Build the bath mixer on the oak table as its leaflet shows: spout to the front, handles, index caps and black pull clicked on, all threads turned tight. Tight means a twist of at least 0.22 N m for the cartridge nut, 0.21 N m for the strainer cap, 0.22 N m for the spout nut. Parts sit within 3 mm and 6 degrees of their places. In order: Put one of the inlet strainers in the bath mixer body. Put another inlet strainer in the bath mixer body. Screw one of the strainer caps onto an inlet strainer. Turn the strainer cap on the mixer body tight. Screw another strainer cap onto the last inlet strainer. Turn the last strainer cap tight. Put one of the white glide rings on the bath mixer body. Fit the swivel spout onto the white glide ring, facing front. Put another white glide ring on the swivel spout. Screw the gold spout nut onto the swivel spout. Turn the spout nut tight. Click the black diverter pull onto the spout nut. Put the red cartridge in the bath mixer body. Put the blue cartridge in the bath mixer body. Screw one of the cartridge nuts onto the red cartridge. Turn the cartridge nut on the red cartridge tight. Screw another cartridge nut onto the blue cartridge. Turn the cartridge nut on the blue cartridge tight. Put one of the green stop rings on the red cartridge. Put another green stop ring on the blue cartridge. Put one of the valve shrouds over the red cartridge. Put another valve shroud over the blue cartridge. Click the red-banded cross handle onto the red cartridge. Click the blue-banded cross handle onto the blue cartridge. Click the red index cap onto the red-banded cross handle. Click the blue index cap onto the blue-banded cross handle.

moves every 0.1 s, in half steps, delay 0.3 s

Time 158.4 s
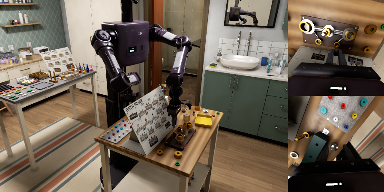C523 R469691622500600500402500482047e467607549 L544681549500600500456500410014e558568607

hold
R498500501499500498500
R499500503
hold
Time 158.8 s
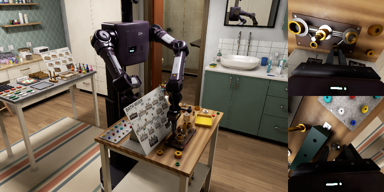C523 R470695624500600500402500478047e467608550 L544687548500600500456500410014e556571606

hold
hold
L501498502
L506500501
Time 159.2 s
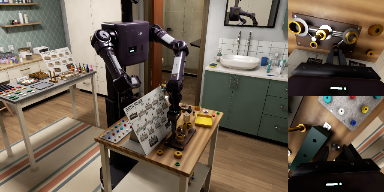C523 R470696624501600500402501478047e467608550 L544687548500600500456500410014e556571606

L506500501
hold
L499502503
L498506504
L497506502
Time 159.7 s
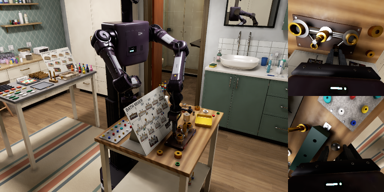C523 R470696624501600500402501478047e467608550 L545687548500600500456500410014e556571606

L498506501
L499508503
L499508503
L499508503e494518501
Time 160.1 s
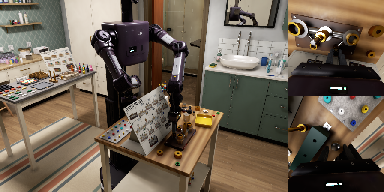C523 R470696624501600500402501478047e467608550 L545688548500600500456500410014e555572606

L499508503
L499506503
hold
hold
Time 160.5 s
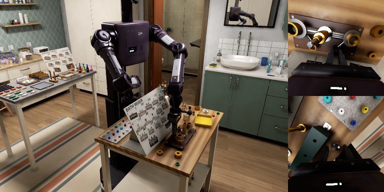C523 R470696624501600500402501478047e467608550 L545691548500600500457500410014e555575606

R498484501 L499498503500500500513
R498468497
R496454482
R494444464
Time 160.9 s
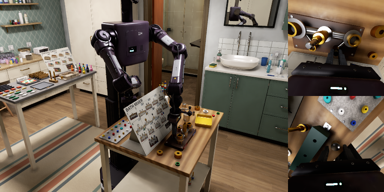C523 R470694624501600500402501478047e467608550 L545691548500600500456500410014e555575606

R489448434e479452433
R485460408e457432409 L498496501
R483476395 L498486501
R481490391501500502500 L499474503
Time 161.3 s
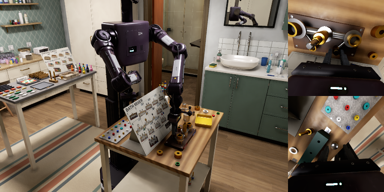C523 R469683615501600500402501478047e464602542 L545691548500600500457500410027e555575606

R478496389 L506468513
R475498393 L513470528
R467498398 L526476550
R458496403 L539486570
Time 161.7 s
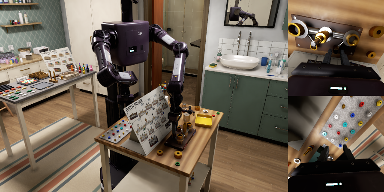C523 R465680590500600501402500478047e444584522 L546687549500600500456500410027e558572608

R448496410e359438508 L547492582
R440498415e345456536 L551498589
R430498419e341468562 L554502594
R418498419e359466577 L553502596500498500503e553504585
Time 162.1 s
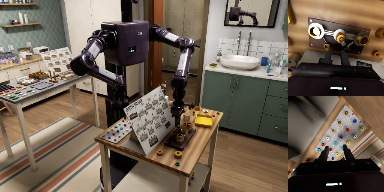C523 R456680568500600501402500478047e414567518 L554683562500600500457500410027e571567618

R412498420 L554502598e549512597
R414498424 L558504600e538502587
R429498436 L558506596e530498590
R442498445 L558506596e524502594
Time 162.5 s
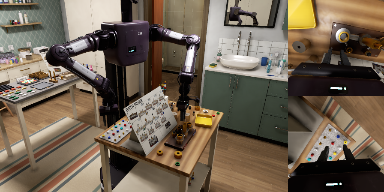C523 R439679549500600501402500478047e383559534 L565684583500600500457500410027e583566638

R457498461 L556504597e516500594
R472498478 L555502595500498500500e509500593
R486498490 L556506593e503496588
L554510594e498496579
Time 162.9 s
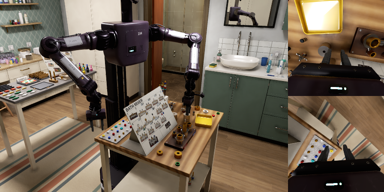C523 R425679537500600501402500478047e374554543 L578685604500600500457500410030e589565659

L546516580e493504568
L537520562e493508545
L523522540e495512518
L509522518e498508501
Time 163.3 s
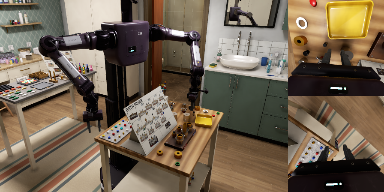C523 R424679535500600501402500478047e373553544 L590687624500600500458500409030e589565677

L501514506e500506493
hold
hold
hold
